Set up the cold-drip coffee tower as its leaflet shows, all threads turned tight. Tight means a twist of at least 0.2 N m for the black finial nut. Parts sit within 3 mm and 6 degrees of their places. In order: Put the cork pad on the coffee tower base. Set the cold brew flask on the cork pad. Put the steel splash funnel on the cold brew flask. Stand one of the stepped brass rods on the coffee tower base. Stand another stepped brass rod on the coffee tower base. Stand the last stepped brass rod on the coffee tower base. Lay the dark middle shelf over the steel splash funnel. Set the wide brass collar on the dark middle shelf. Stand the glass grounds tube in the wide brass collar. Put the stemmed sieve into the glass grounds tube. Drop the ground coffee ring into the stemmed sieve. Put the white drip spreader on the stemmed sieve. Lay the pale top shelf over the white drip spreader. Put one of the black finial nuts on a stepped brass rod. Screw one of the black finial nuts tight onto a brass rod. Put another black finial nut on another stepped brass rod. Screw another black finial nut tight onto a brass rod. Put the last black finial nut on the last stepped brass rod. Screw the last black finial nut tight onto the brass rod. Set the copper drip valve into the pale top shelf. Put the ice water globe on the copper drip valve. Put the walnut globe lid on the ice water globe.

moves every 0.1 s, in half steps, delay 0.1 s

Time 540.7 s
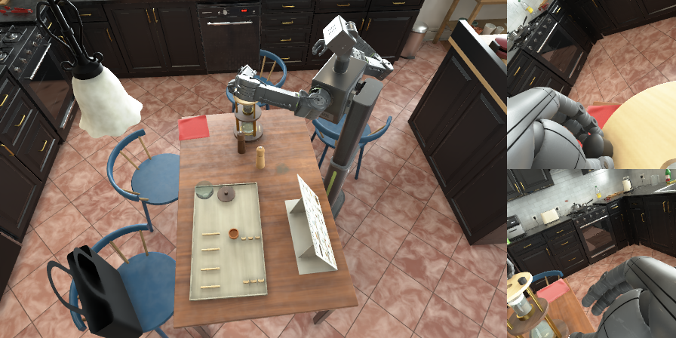C554 R597767657447550432421500562027t513520605i518559606m503559606r489560602l477561592e690775625 L476792597501600498579498439017t515475604i519445605m505446604r492466552l483467547e496718514

L498498498504612500500t498484495i499507498m500507498r500500498e492546458
L498498496504610500500t497487496i499505499m500506498r499500498l500499498
L496498496504612500500t497491497i500504499m500505498r499499498
L498500496502616498500t497491498m500504499
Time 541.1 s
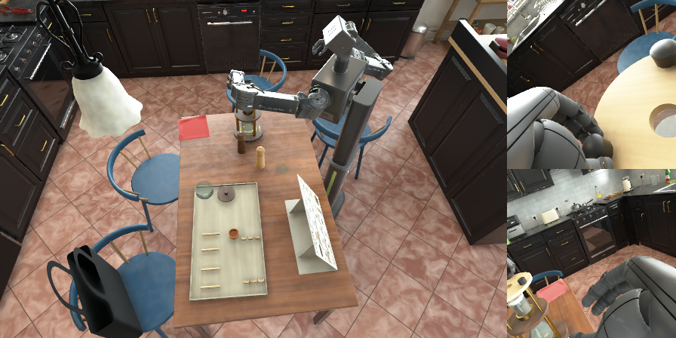C554 R598767657446550432421500562027t513520605i518559606m503559606r489560602l477561592e690775625 L476792597500600498523498403018t514476604i519445605m505446605r492466549l483467545e494725506

L498500498502620498500l500499499
L500500498504620498500t498487496i499506498m500507497r500499499e496554572
L500500498504614498500t498486496i499507498
L502498498504580498500t498487496r500499499l500499499
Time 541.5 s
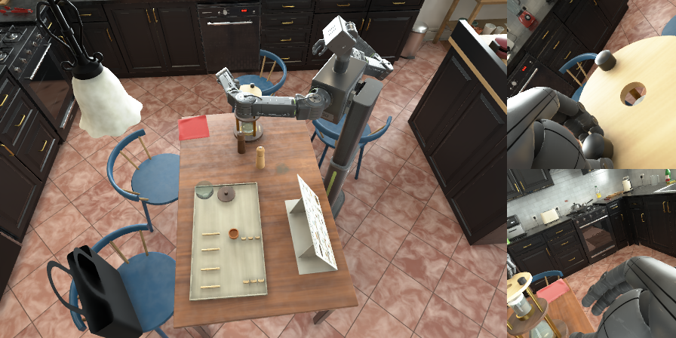C554 R597767657446550432421500562027t513520605i518559606m503559606r489560602l477561592e690775625 L475792597499600498455498411019t514476604i520444605m505445605r491465548l482466543e493738512

L502498498502542498500t498487496r500499499
Lt499486495m500508497
Lt499488497i499506499m500507498
hold
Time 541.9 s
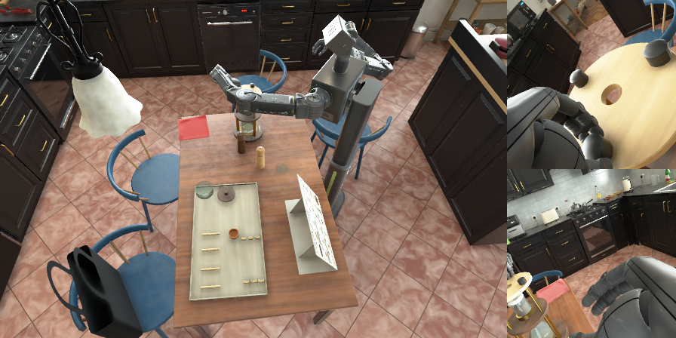C554 R597767657447550432421500562027t513520605i518559606m503559606r489560602l477561592e690775625 L476792597500600500427500432018t513476604i520445605m505445605r492464547l482465542e494740520

L500498496500498500500t499491497i499505499m500506498
L500498496500486500500t500497499i500502499m500502499e498490488
L500500496500466500500t500501500i500499500m500500499
L500500496500436500500t500501500i500498500m500499500
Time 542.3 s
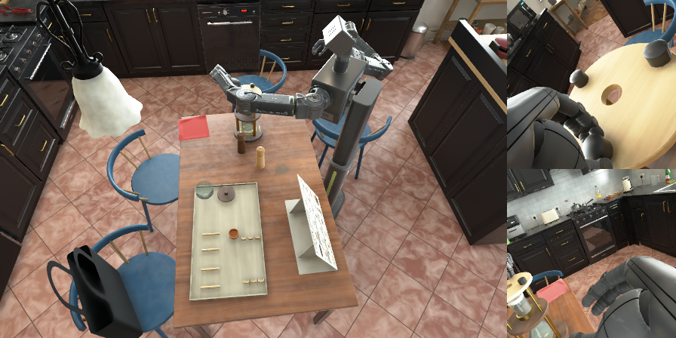C554 R597767657447550432421500562027t513520605i518559606m503559606r489560602l477561592e690775625 L476792598500600500429500430019t513476604i520445605m506444605r492464547l482465542e494740520

L500500496500408500500t500502500i500498500m500498500
L500498496500390500500t500502500i500498500m500498500e502450432
L500498496502384500500t500503500i500498500m500498500
L502496498504386500500
